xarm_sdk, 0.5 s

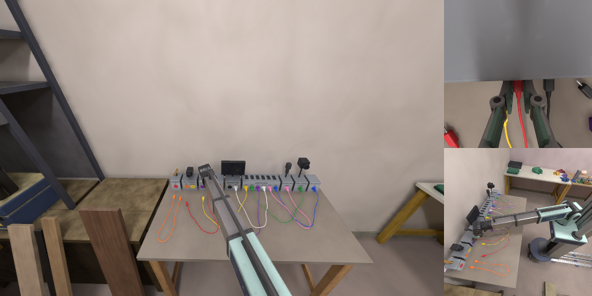R 849 288 894, 33 0 -94, 0 -100 0, 13. Base. Camera 46 172 1692, 86 2 -50, 2 -100 0
arm.set_servo_cartesian([849.0, 288.2, 893.6, 179.9, -19.2, -0.1])
arm.set_gripper_position(113)
base.move(0.0, 0.0, 0.0)

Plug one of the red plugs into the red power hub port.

arm.set_servo_cartesian([849.1, 288.1, 893.6, 179.9, -19.2, -0.1])
arm.set_gripper_position(265)
base.move(-0.4, 0.0, 0.0)
